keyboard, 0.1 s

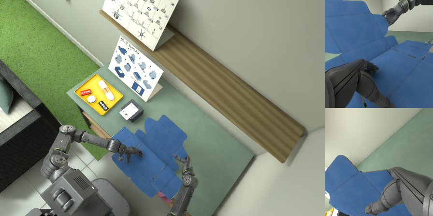R 271 1353 331, -67 21 71, 69 52 50, 66, tips 13 0 105, 18 78 105, 3 79 105, -11 79 102, -23 77 91. L -1 1483 315, 24 86 -45, -88 -1 -47, 81, tips 12 10 103, 18 -89 104, 3 -90 105, -10 -90 102, -24 -88 86. Base. Camera 1505, 11 90 42, 99 -12 0

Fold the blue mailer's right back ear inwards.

R> d4 f4 w5 k1 e1 j2
